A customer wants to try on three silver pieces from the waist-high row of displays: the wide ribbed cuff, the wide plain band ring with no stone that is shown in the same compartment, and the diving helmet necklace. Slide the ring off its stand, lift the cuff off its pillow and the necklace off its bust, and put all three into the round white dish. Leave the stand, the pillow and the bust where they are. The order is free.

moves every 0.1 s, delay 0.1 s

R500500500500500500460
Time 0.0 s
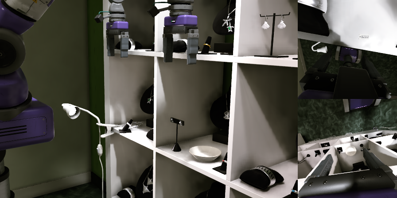C511 R521517482500600500442500582094e463442438 L468517564500600500558500418094e398442545

R500500502504503499460 L498501498
R499501505511507498460 L494503494
R498500507518512496500 L490504490
R498500509524516495500 L487505487
R498499510527517494469 L486507485
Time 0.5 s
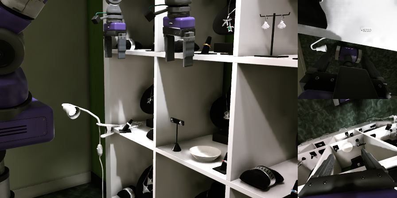C511 R521517484506598520453485587076e459439434 L465518561500600500558500418094e395440544

R499499510527517494500 L486507486
R499498510527517495500 L488506488
R500498509525516495500 L490505490
R501498507522515495500 L493503493
R501498505518512496500
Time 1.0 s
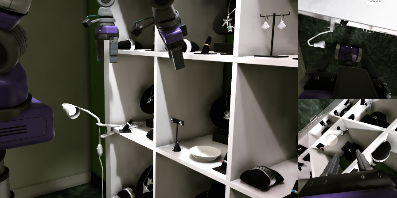C511 R520517490528577558477446581052e449435422 L458522554500600500558500418094e390436542

R500498503514510497500
R500499502509506498500
hold
hold
hold
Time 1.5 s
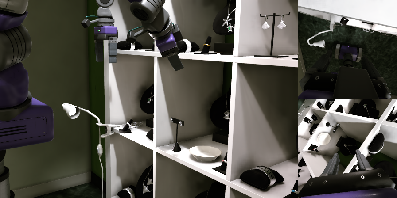C511 R521516491538564566484434573052e448435417 L458522554500600500558500418094e389436542

R500500500
hold
R500503500e501505498 L500504500e500504500
R500510500e501511498 L500510500e500510500
R500518500e500517499 L500517500e500517500
R500523500e501521499 L500523500e501521500
R500525500e503523498 L500526500e501522501
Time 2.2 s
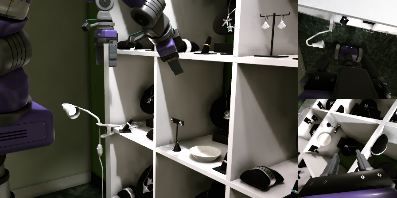C511 R520521491538564567484434573052e448440416 L458526554500600500558500418094e389440542

R500524500e503522499 L500524499e501521501
R500521500e501520500 L500521500e500520500
R500519500e499519500 L500519500e500520499
R500519500e499520500 L500519500e500520500
R500520500e500520500 L500520500e500520500
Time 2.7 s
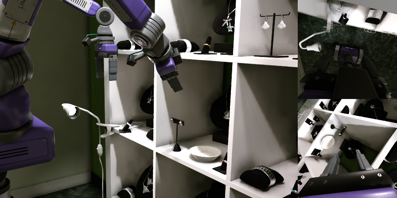C511 R521533491538564567484434573052e449452416 L458539554500600500558500418094e390452542

R500519500e499519500 L500519500e500520500
R500519500e499520500 L500519500e500520500
R500517500e498519501 L500517500e499520499
R500511500e496514502 L500511500e498516499
R500504500
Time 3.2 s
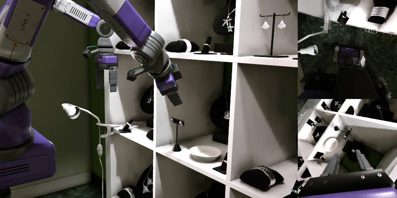C511 R521544491538564567484433573052e449463416 L458550554500600500558500418094e390463542

hold
hold
hold
hold
R510505509504505501500
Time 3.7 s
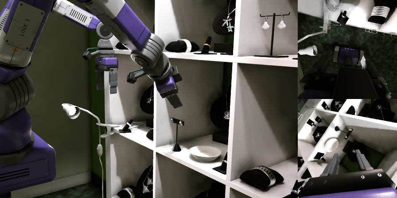C511 R521545491538564567484434573052e448464416 L458551554500600500558500418094e389464542

R520510518509510503500
R521513518509511503500
R517512516507509503500
R515508513507508503500
R517505512508509502500
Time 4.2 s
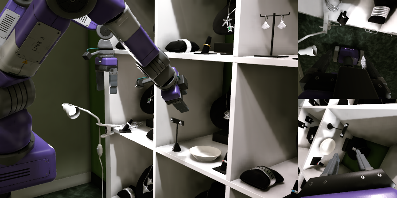C511 R528550498545558568497425566052e462478408 L458551554500600500558500418094e389465542

R520507513509510502500
R528512522512514504500e534562498
R535516531515517505500e537570513
R539518535513515504500
R539518535510512503500
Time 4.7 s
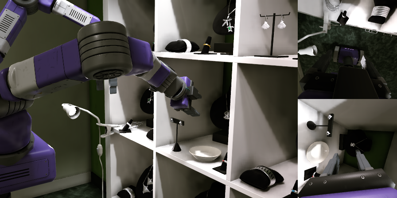C511 R542556509557548567517414548052e480510403 L458551554500600500558500418094e389465542

R538517536509510502500
R536516535508509502500e516540542
R530514529506507501500
R522510521504505501500
R511505512502503500500
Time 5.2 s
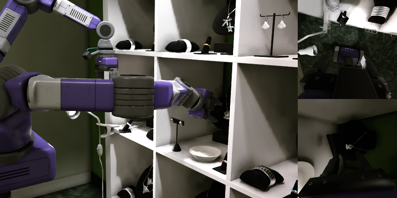C511 R562564527567541562529409529052e490532424 L458551554500600500558500418094e389464542

hold
hold
R500499500
R502501502499499501500
R509503510496499505500
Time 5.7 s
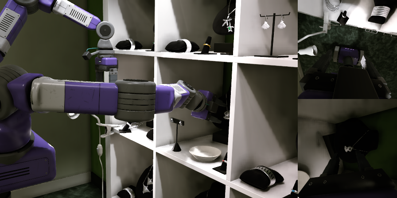C511 R565566530569540561529408527052e491535428 L458551554500600500558500418094e389464542

R516504516493499508500e502476536
R517504517494499507500
R514506513497500504500
R511506509
R508507507
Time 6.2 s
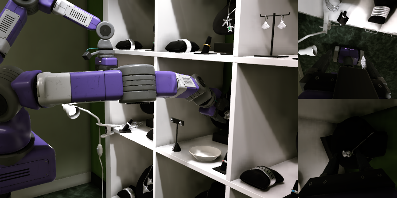C511 R572568537563551558538414534052e491528443 L458551554500600500558500418094e389465542

R505505505
R503503503499500500500
R502503502
hold
hold
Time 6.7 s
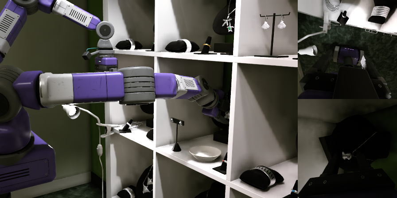C511 R575570540563551558538414535052e491530448 L458551554500600500558500418094e389465542

R500503500500500501495
hold
hold
hold
R500504499499500501495
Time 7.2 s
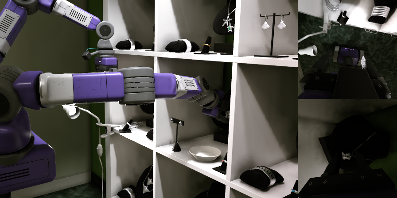C511 R575569540563551558538414534048e491530448 L458551554500600500558500418094e389465542

hold
R500504499499500501495
hold
R500504499499500501495
hold
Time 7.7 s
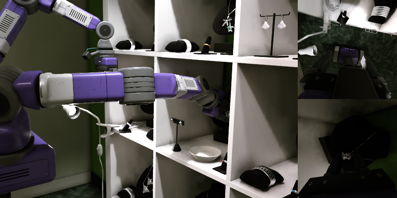C511 R575569540563551559538414535039e491530448 L458551554500600500558500418094e389465542

R500505499499501501495
hold
R499505499499500501495
hold
hold
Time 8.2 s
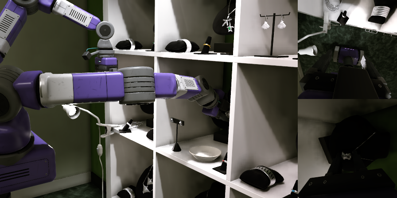C511 R575569540563551558538414535035e491529448 L458551554500600500558500418094e389465542

R498499498
R497492497500501500500
R496482499503502495500
R496474504506502491500
R496471509509502487500
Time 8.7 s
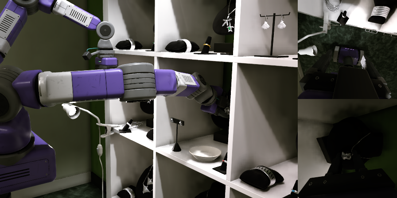C511 R574564539566547558534412532034e491527446 L458551554500600500558500418094e389465542

R498470510511503485500
R502467512513503484500
R506464514513502483500e499534508
R512462517512500484500
R518461518512498485500
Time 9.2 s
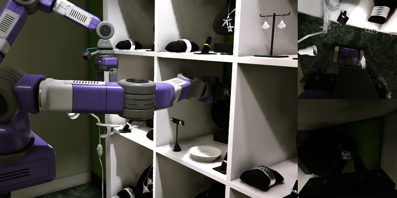C511 R575546546577513562508401511034e491537444 L458551554500600500558500418094e389465542

R521465518510498488500
R523471517507500491500
R522477513504503494500
R521480506503506496500
R519489497502508498500
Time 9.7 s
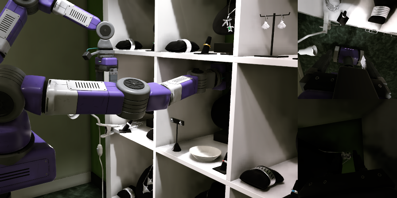C511 R587529554578491562490401497034e487540465 L458551554500600500558500418094e389465542

R517500485500508500500
R517503475499508500500
R518502469500508500500
R517502471500507500500
R516503471500506500500
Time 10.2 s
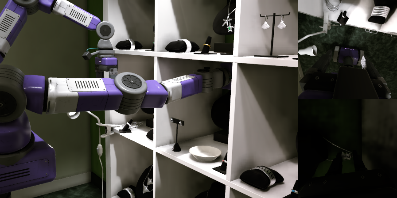C511 R596528543586490550489401498034e484538472 L458551554500600500558500418094e389465542

R515504472500505500500
R513504476500503500500
R508503485500502500500
R503502493
hold
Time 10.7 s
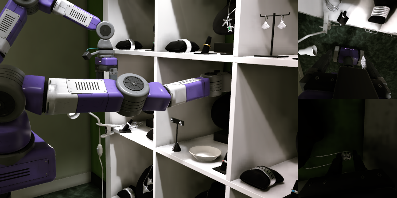C511 R603530531589490544489401498034e486539468 L458551554500600500558500418094e389465542

hold
hold
hold
hold
hold
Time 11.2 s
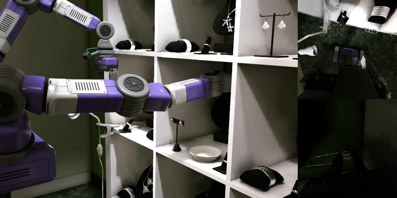C511 R603530531589490543489401498034e486539468 L458551554500600500558500418094e389465542

hold
hold
hold
R502502491500501500500
R503505482500503501500
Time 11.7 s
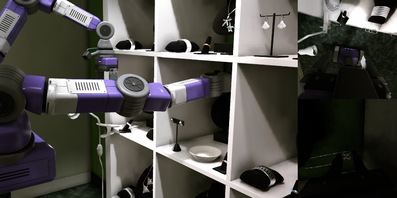C511 R603530531590490543489401498034e486539468 L458551554500600500558500418094e389465542

R496508479499503502500e509519463
R487511481498502503500e507522455
R481514480498501503500e505519452
R474513479496500503500e503515451
R468513480493498501500e500511449
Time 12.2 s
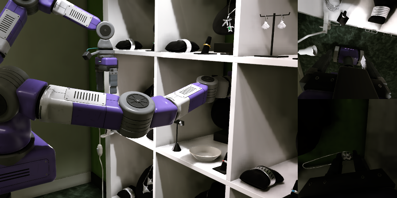C511 R597536520592495539494400502034e490548448 L458551554500600500558500418094e389465542

R466510485487494497500e498501450
R467508489482490493500e497493453
R468506491480489491500e496488458
R468507492480489491500
R468507492480489491500
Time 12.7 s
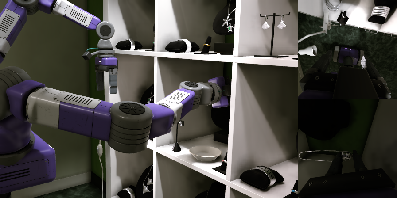C511 R579542512585501552483406529034e488549421 L458551554500600500558500418094e389465542

R468507491480489491500
R468507491480489491500
R469507492481489492500
R472509493483491493500
R476510494485494493500
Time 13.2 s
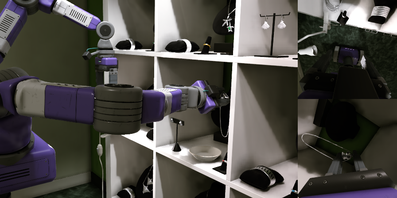C511 R561547507574510566461426555034e484534403 L458551554500600500558500418094e389465542

R479511495488496494500
R482512495490498495500
R486514496490498495500e497494496
R490516497489498495500e498495497
R493520498488497496500
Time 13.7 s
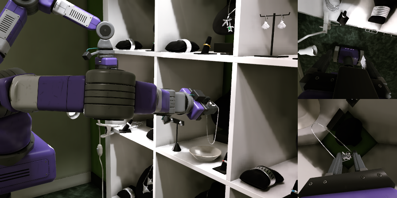C511 R551554504572518568451444567034e480527398 L458551554500600500558500418094e389465542

R496520499487496496500
R498522500487496496500
R499521500487496496500
R499517500489497497500
R499512499492498498500
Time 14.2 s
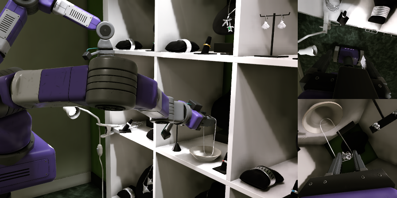C511 R549565504569528567442466574034e481522400 L458551554500600500558500418094e389465542

R499506500
hold
R500500500500500500500
hold
hold
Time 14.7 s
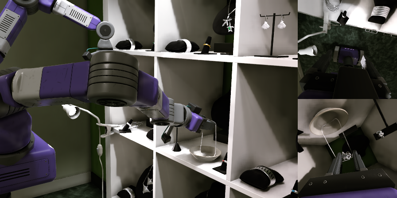C511 R549568504568531566441470575034e482520402 L458551554500600500558500418094e389465542

hold
hold
R500507503494498501500
R501514505487496503500
R502520507482494505500
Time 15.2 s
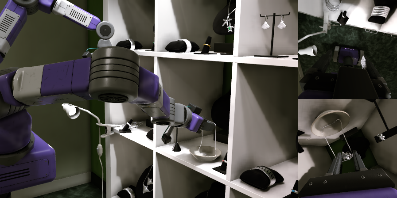C511 R549570505566536566439474575034e482518403 L458551554500600500558500418094e389465542

R502524506478494506500
R500525503478494508500
R499525500480494509500
R499525497482494509500
R500523496484494508500
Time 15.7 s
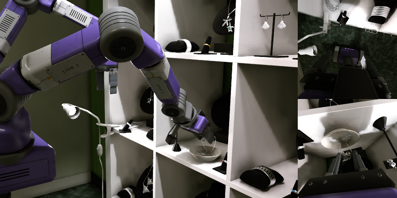C511 R549584507552567554432494573034e483498428 L458551554500600500558500418094e389465542

R501519496488496505500
R501517497493498502500
R501515497496499501500
R501512498497499501500
R500506500 L500500500
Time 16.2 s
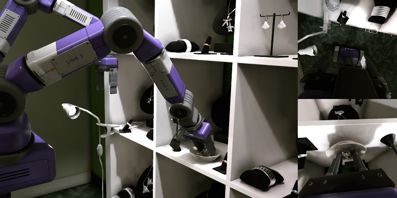C511 R550593505544578545428500569034e482495446 L458551554500600500558500418094e389465542

R500502500
hold
hold
hold
hold
R500502499500500500510
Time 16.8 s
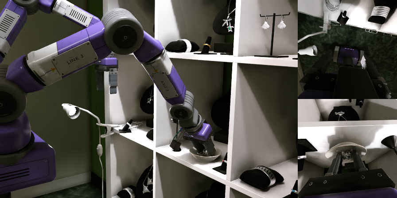C511 R550594505543578544428501569034e482495447 L458551554500600500558500418094e389465542

R500503500500500500508
R500503500
hold
hold
hold
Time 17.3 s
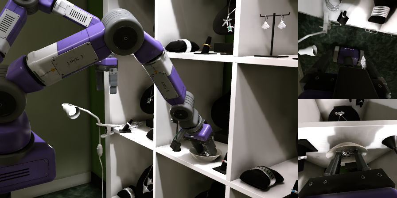C511 R550594505543578545428501569042e482496446 L458551554500600500558500418094e389465542

hold
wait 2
R497493497 L503503499501508495460
R494483495 L507506497502516490460
R490474493500501501500 L509507495503523486460
R485471491502504502500 L510508495503528482460
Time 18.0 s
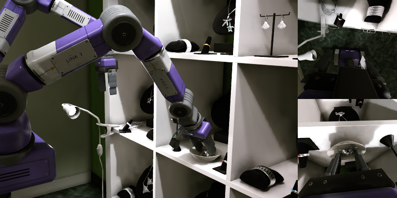C511 R548591504543578545428501569042e480492445 L460552553507600501548497412084e387464543

R475474491509515505500 L511509494503530481460
R465479490516526508500 L511509493503530481460
R461482489518531509500 L510511494503530481460
R460483490518531510500e488492461 L508515497503527480500
R459485498518529511500e489493474 L505525505502512477500
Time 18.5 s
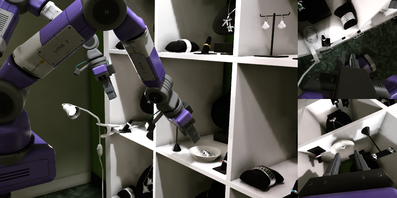C511 R533578498550574544457478587042e472480431 L465557550540591493492496400012e378464548

R460488506517527512500e490492490 L501534513500494474500
R460491521513520517500e492490506 L498540519499485473500
R461495532510512522500 L496542522498483473500
R461496542510509524500 L499537522499480475500
R461496547510509524500 L503530521501476478500
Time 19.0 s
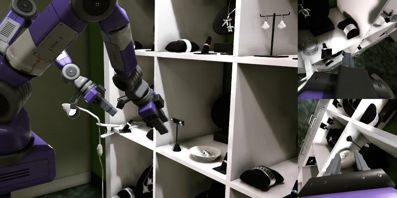C511 R511572505547578542507449586042e467475428 L466575557578563500497503400000e377478566

R460496548510509524500e506504521 L507524519504471482500
R460496548510509525500e512511517 L510520519505467486500
R463497546510509525500 L510517518506466488500
R466498544510510524500 L509515516506466488500
R474501539509516523500 L508513513505471490500
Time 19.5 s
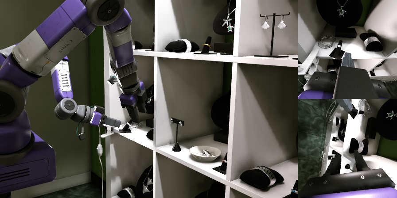C511 R489569531517584552546447571042e471478439 L470587568581534548550503414000e399506575

R483504534507524522500 L506511509504477492500
R490506530505529520500 L503506505503486495500
R494508528505530519500
R496510526504531520500
R498511525504532520500 L500501499
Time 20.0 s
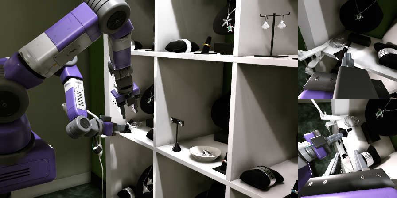C511 R480572550509581558588467533042e472482455 L472592572563521575577500436000e412523571

R499510525504533520500
R498509525504532520500e485501533
R499510525504532519500e485503532
R499510525504532519500
R499511524504532520500
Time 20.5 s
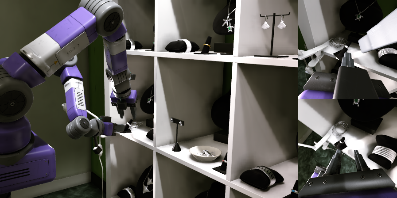C511 R479578564513581557596504473042e466484472 L472592572563521575577500436000e412523571

R498511524504532519500
R498509521504528516500
R498506517503521513500
R500503509502512508500
hold
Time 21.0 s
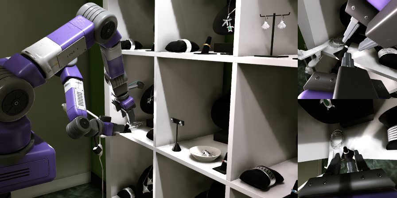C511 R478583576516582555563534430042e461490485 L472592572563521575577500436000e412523571

R499500500
hold
R500501501500500500495 L501500501
R501504503 L503501504
R500508506500500499500 L505503508
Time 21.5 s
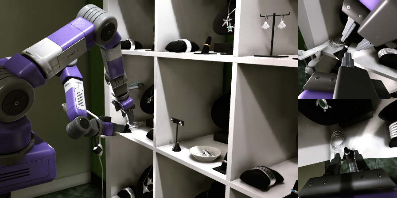C511 R478584577516582555559537428042e461490486 L473592572563521575577500436000e412523571

R500512509 L506504508
R501514511500500499495 L504505505
R502512509500499499494 L503506502
R501509507 L502506501e499506502
R501507505500500500500
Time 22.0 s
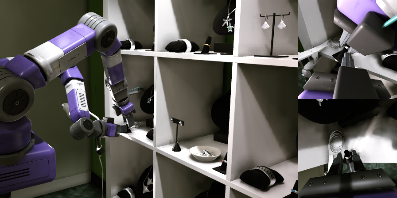C511 R478590581517582555560535428031e460496491 L475594575563521575577500436000e412524571

R501505504 L499504500
R501503502
hold
hold
R500500500500500500492
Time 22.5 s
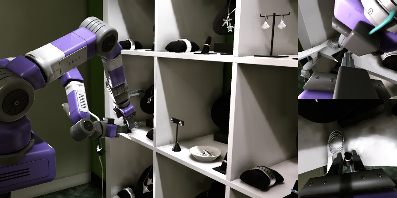C511 R479592583517582555560535428031e460498492 L475594575563519575577500436000e412525571

hold
hold
hold
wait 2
R501500501500500500492
hold
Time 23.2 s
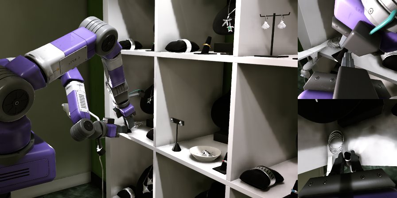C511 R479592583517582555560535428020e460498492 L475594575563519575577500436000e412525571

R500500501500500500492
hold
R500500501500500500492
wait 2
R502497501
R505494501
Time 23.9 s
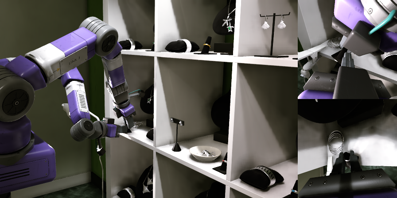C511 R479592583517582554560535428020e461498492 L475594575563519575577500436000e412525571

R509489502
R510489501
R512488502
R511487502
R506492501
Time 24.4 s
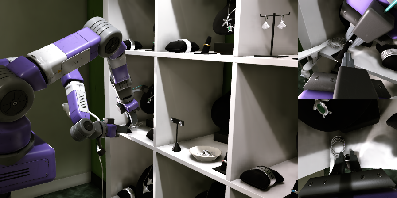C511 R483586584517582555560535428020e464499489 L475594575563519575577500436000e412525571

hold
hold
hold
hold
R498490498
R496479493500499499500 L499503500
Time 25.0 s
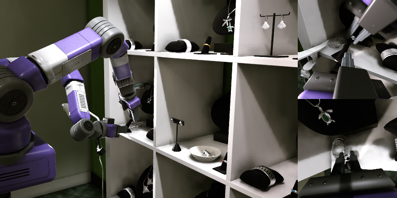C511 R484584584517582554560535428020e465499488 L475594575563519575577500436000e412525571

R493476477498493495500 L496500497
R492480460495487490500 L494495494499501501500
R493482449493483487500 L498489484499506500500
R492484446492481485500 L505485474500512500500
R495487444492481485500 L511484469501516499500
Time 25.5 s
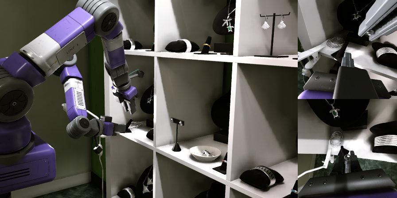C511 R481572565520583553578519441020e463483475 L474591570568521571572499431000e411523571

R500490445492482487500 L516485468501517499500
R511495447494491492500 L523488472501511499500
R522500449497501497500 L528490477e513499488
R530504450498506500500 L531491480e514502487
R534506451498508501500 L532492482
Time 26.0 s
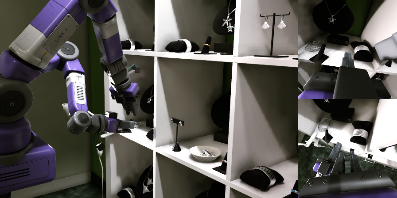C511 R486568536525584548588500453020e459470455 L486584555580518557558500419000e415517567

R536506451499508501500 L533492482
R537506451499508501500 L532492484
R536506451499508501500 L528496492
R536506452499508500500 L523499500
R537506454498508500500 L517501505
